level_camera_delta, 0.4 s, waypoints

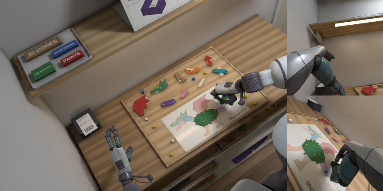R 206 1355 825, -1 100 2, -82 -1 57, 9, tips 24 37 133, 27 77 135, 9 55 82. L -298 1231 583, -9 40 91, 42 85 -33, 119, tips 22 14 152, 30 -130 154, 6 -130 154. Base. Camera 1402, -13 83 55, 99 16 0

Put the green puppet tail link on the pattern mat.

R513526482499500500491t501504499i500497499m500500500 L500500500500500500500i500500500m500500500 B500500500
